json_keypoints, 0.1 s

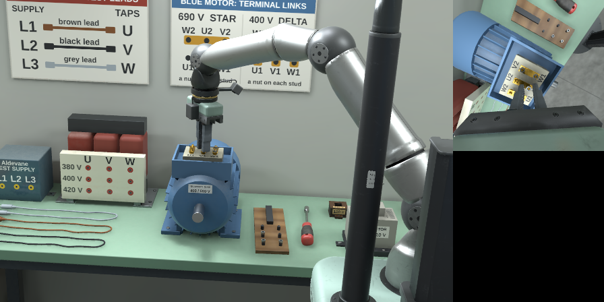R 412 488 244, 0 0 -100, -84 -55 0, 17. Camera -1182 352 800, 94 5 -34, 6 -100 4
{"arm": {"points": [412.1, 487.9, 364.1, 427.5, 498.4, 244.1, 396.4, 478.2, 244.1]}}

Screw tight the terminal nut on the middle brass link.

{"arm": {"points": [411.5, 487.9, 362.9, 419.9, 504.4, 242.9, 402.5, 471.6, 242.9]}}
